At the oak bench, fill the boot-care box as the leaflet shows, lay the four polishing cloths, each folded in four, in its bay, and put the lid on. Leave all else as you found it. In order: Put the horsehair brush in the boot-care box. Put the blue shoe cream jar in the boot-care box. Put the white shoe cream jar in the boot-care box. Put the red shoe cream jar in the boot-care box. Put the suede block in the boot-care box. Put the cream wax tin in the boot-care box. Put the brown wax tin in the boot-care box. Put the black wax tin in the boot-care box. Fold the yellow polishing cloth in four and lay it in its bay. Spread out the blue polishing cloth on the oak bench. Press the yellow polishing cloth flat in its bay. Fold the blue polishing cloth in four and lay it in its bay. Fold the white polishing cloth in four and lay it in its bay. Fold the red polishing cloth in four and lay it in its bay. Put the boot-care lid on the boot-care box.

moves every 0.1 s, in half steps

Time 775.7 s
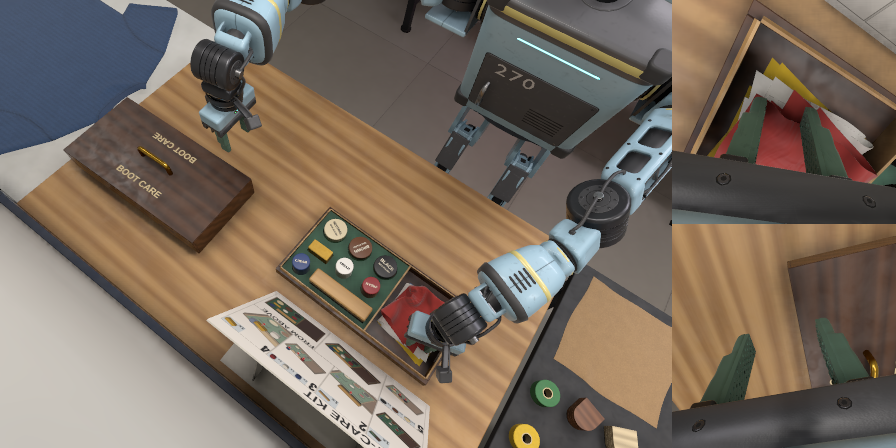C565 R458695387500600501443500418055e497642453 L559738284488599495406490534032e627662329

hold
hold
hold
L500500500500502500503
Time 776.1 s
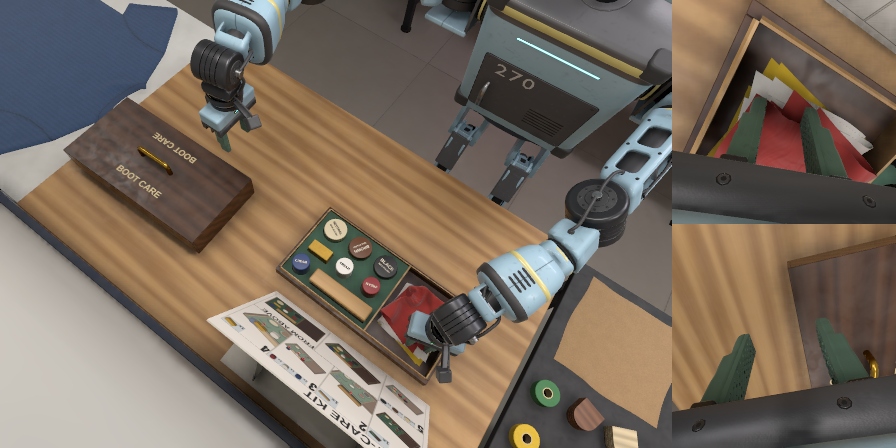C565 R458695387500600501443500418055e497642453 L559738284488599495406490534032e627663329

L499500502501502498507
L497502503501504498500
L497502503498506499503
L497500503498506499500
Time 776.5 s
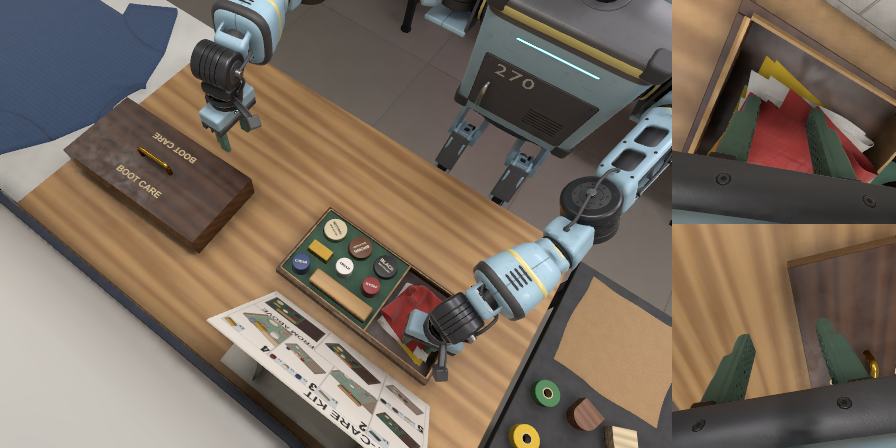C565 R458695387500600501443500418055e497642453 L559738285489599495408492538042e625664331

L497500501498506499504
L496502505500506500500
L497500503500506500500
hold
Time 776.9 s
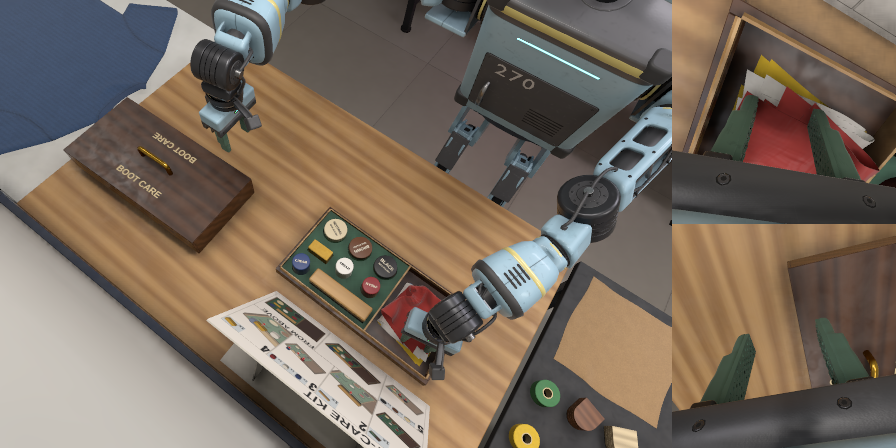C565 R458695387500600501443500418055e497642453 L558738285489599495409492542046e625664332

L497500501498502499500
hold
L497500501500502500503
hold
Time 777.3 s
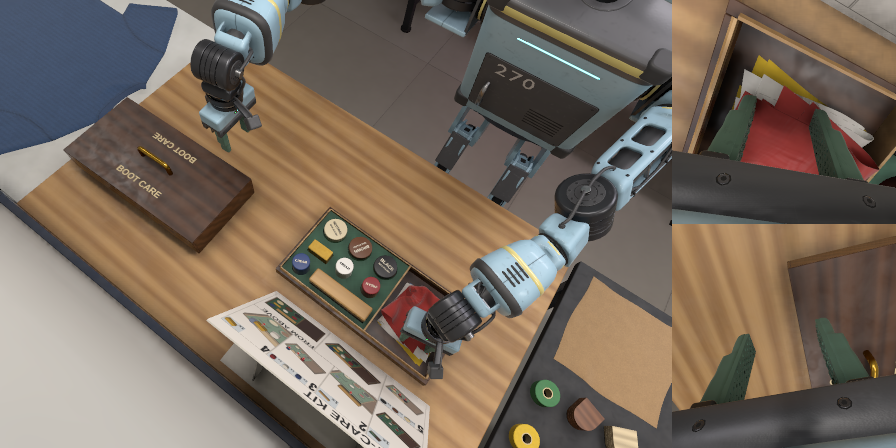C565 R458695387500600501443500418055e497642453 L558738285489599495410493543049e624664333

hold
L500502500500498500497
hold
L500502500500500500500
hold
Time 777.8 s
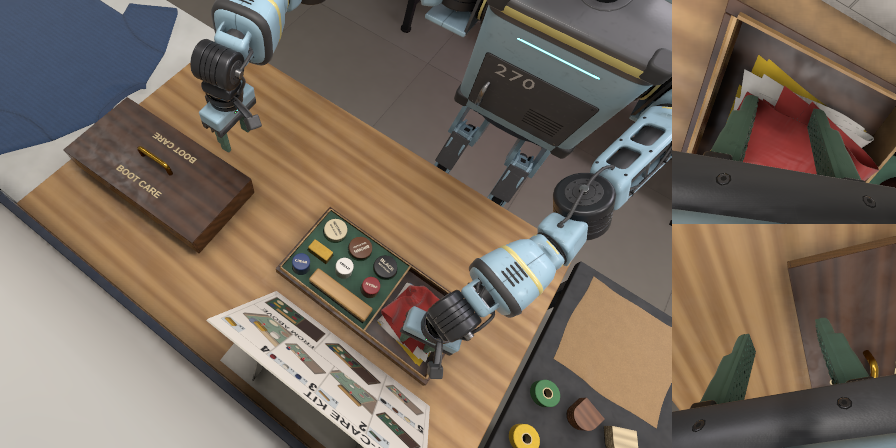C565 R458695387500600501443500418055e497642453 L558738285489599494410493542046e623665333

L500500500
hold
L500500500500500500503
hold
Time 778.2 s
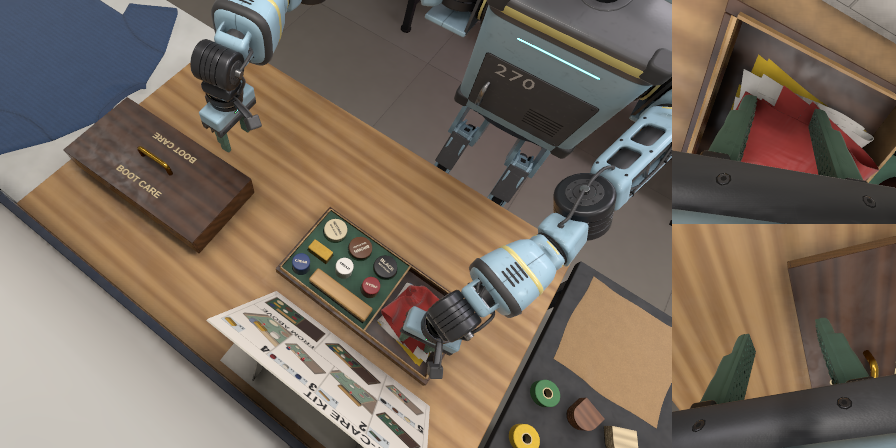C565 R458695387500600501443500418055e497642453 L558738285489599495410493542048e624665333

L500494500
L500488500500500500497
L501482498
L500476500
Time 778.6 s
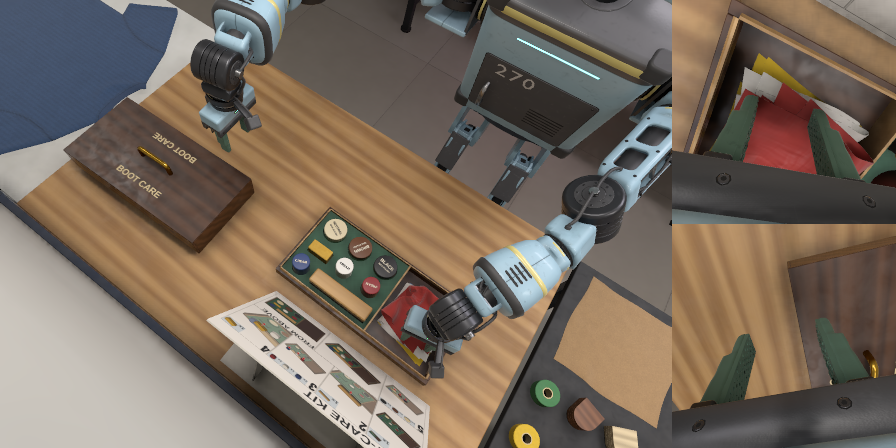C565 R458695387500600501443500418055e497642453 L558736285489599494410493543046e625662331

L500474500
L500476500
L500476500
L500474500
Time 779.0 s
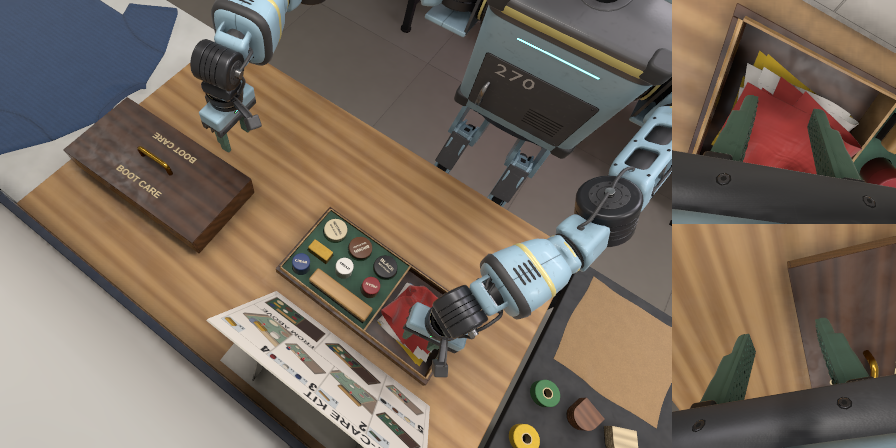C565 R458695387500600501443500418055e497642453 L558730285489599494410493542046e628657327

L500476500500500500503
L500478500
L500480500
L500486500
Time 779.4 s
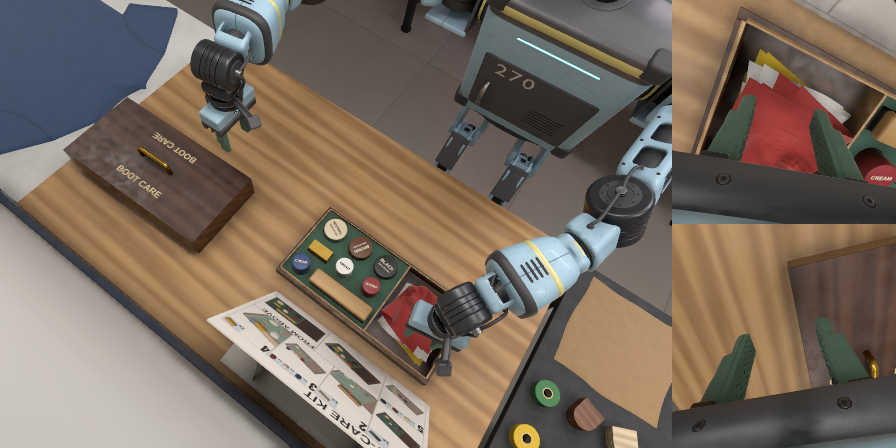C565 R458695387500600501443500418055e497642453 L558725285489599494410493542049e629653326

hold
hold
hold
L500506500499498497500
